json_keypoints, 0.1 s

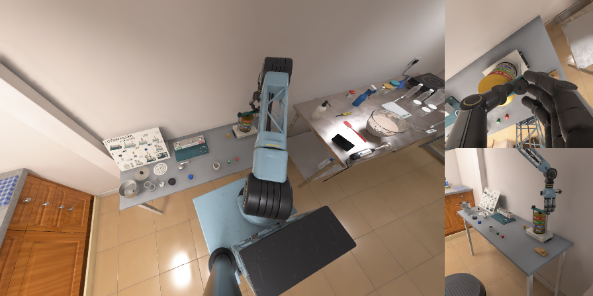R 777 -475 285, 0 0 -100, -63 -78 0, 26, tips 0 -23 175, 30 17 176, 0 26 179, -30 18 176. Camera 3 176 1202, 48 -20 -85, -39 -92 0
{"arm": {"points": [776.3, -475.2, 405.0, 791.2, -457.7, 285.0, 762.4, -493.3, 284.9], "thumb": [0.0, -23.0, 174.9], "index": [30.3, 17.2, 176.4], "middle": [0.0, 26.0, 178.9], "ring": [-30.3, 17.5, 176.4]}}

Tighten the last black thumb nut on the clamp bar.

{"arm": {"points": [777.4, -475.6, 404.7, 791.8, -469.2, 284.8, 763.8, -482.9, 284.7], "thumb": [0.0, -15.4, 172.0], "index": [30.3, 17.4, 176.5], "middle": [0.0, 14.1, 175.7], "ring": [-30.3, 18.0, 176.5]}}
